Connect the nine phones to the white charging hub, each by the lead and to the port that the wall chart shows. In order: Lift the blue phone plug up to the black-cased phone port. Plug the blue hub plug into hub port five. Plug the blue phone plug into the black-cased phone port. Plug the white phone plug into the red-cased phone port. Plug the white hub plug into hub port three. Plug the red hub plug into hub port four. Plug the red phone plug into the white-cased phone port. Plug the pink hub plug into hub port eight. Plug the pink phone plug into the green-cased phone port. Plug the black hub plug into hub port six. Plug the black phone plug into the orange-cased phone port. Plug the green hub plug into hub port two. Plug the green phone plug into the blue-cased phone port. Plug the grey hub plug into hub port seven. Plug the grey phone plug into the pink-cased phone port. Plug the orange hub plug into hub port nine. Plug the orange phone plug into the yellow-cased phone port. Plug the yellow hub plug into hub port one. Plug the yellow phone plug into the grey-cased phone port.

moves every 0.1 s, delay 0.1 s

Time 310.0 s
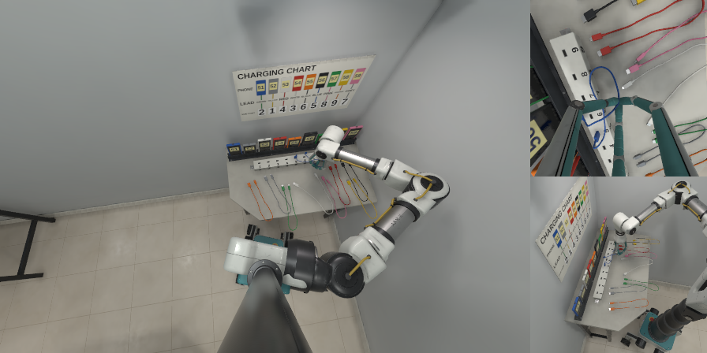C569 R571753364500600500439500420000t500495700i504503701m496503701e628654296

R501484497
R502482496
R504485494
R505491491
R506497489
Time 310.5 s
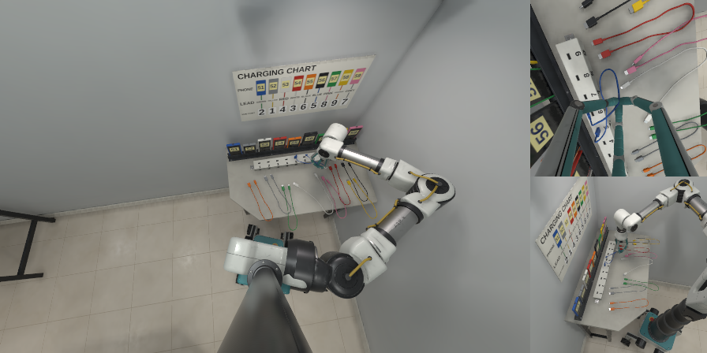C569 R573748363500600500439500420000t500495700i504503701m496503701e629652294

R507501488
R507503488
R506504490
hold
hold
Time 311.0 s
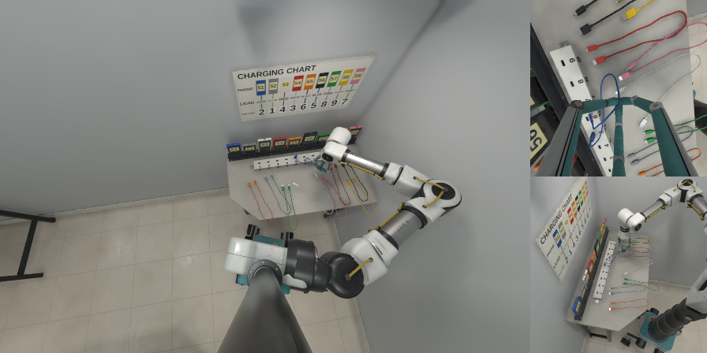C569 R576748359500600500439500420000t500495700i504503701m496503701e632652290

hold
R499499499
hold
hold
R498499504
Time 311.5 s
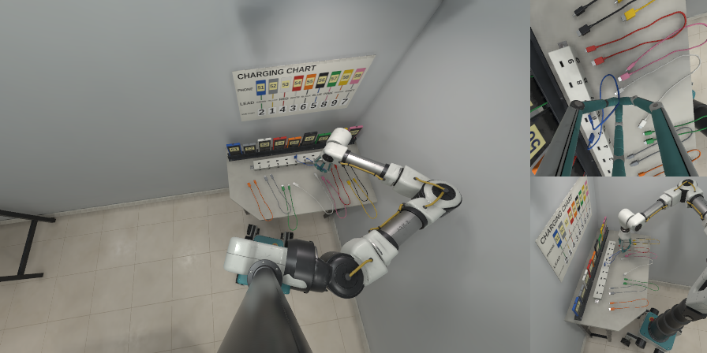C569 R576749358500600500439500420000t500495700i504503701m496503701e632652289

R497498509
R496498515
R496499517
R497502515
R497505510
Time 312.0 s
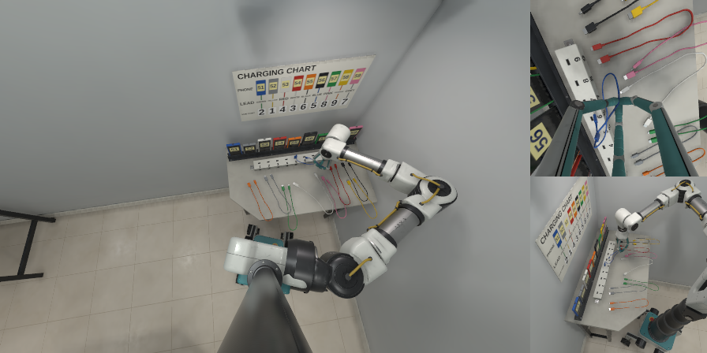C569 R575749364500600500439500420000t500495700i504503701m496503701e630653294

R499509505
R501512501
R504515499e501505499
R505516498
R506516498501499499500
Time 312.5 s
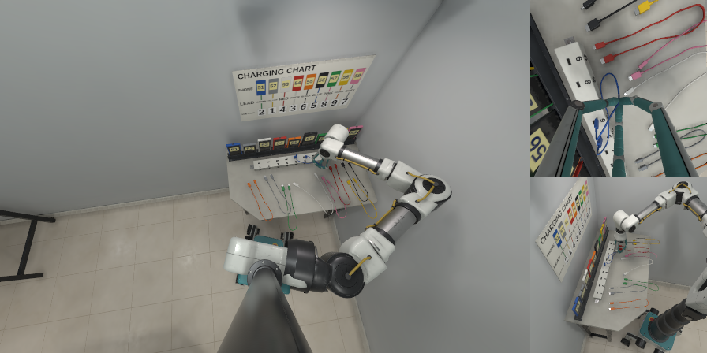C569 R576754365500600500439500420000t500495700i504503701m496503701e629654295

R506515498501497499500
R506515498500493500500
R507514498500489500500
R507513499500486500500
R506513498500485500500
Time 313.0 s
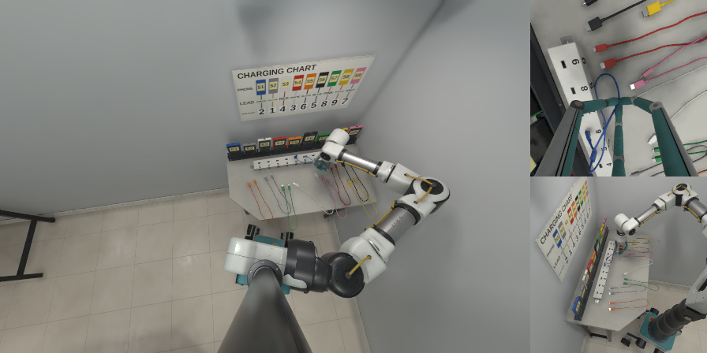C569 R579760365500600500447500415000t500495700i504503701m496502701e629656294

R505512498500486500500
R505510499500489500500
R503505499500493500500
hold
R499499499
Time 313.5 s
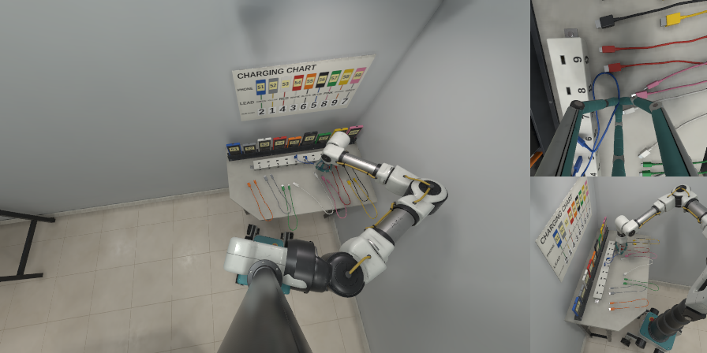C569 R582765364500600500462500408000t500495700i504503701m496502701e630659293

hold
hold
R499501499t500523490i471483484m529483484
R499503499t500530486i463478478m537479478
R499503499t500520490i474484484m526485484
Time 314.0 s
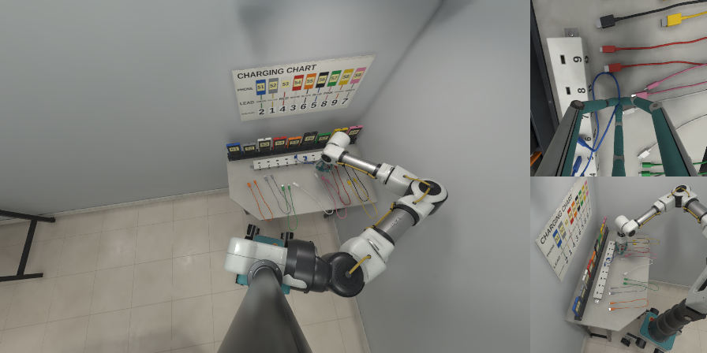C569 R582765364500600500462500407000t500496700i504503701m496502701e630659293

R498502499t500500497i496496494m505497494
R498501499t500487500i511504498m490506498
Rt500485501i513506500m488507500
Rt500489502
R499498500t500497501i504502501
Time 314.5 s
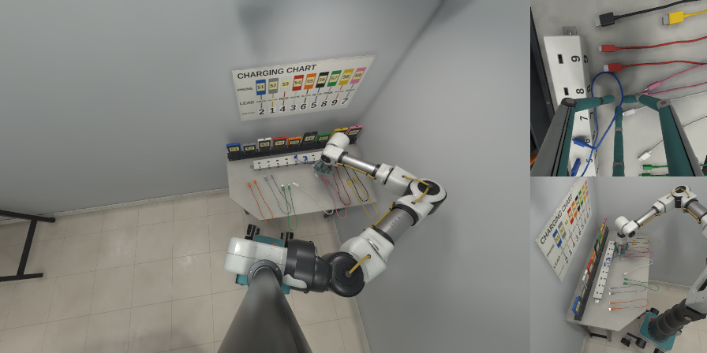C569 R582767364500600500462500407020t500482699i514508699m486508699e629660293

R499495499
R499490499
R499485499
R498481500501502500500e502490498
R496477501501513501500
